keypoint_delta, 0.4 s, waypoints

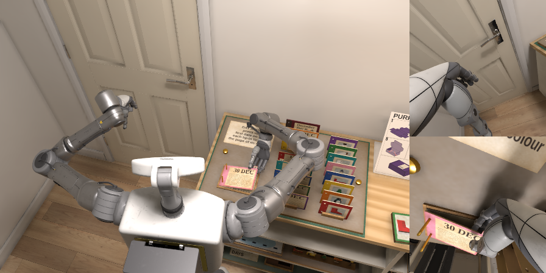R 123 1458 976, -52 17 -84, 27 96 3, 17, tips 16 34 134, 25 68 135, 7 67 135, -12 67 131. L -413 1233 1128, 0 100 0, -15 0 -99, 104, tips 9 10 133, 25 -112 135, 7 -113 135, -11 -113 131. Base. Camera 1523, -5 78 63, 100 6 0

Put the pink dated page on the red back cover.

R510492528499496501502505501t500501500i500500500m500502500r500500500 L500500500500500500500500500 B500500500
